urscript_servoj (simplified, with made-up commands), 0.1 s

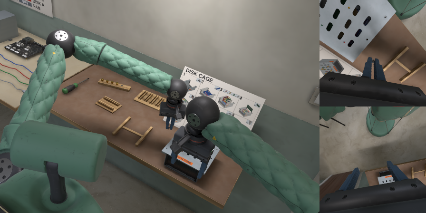R joints 133 60 -81 137 -40 103 -97, 361 -215 342, 0 0 -100, -4 100 0, 80. L joints 119 30 -113 107 111 -76 100, 720 34 109, 0 0 -100, -52 86 0, 8. Torso joints 505. Base. Camera -243 -410 1034, 70 37 -61, 55 -82 13
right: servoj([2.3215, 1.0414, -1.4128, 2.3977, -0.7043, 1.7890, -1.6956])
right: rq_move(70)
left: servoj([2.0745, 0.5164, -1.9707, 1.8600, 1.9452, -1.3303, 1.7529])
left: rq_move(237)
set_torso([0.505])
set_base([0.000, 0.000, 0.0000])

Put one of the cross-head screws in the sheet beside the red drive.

right: servoj([2.3230, 1.0387, -1.4122, 2.3953, -0.7027, 1.7897, -1.6947])
left: servoj([2.1022, 0.4486, -1.9729, 1.8750, 1.9809, -1.3029, 2.0250])
left: rq_move(255)
set_torso([0.504])
set_base([0.000, 0.000, 0.0002])
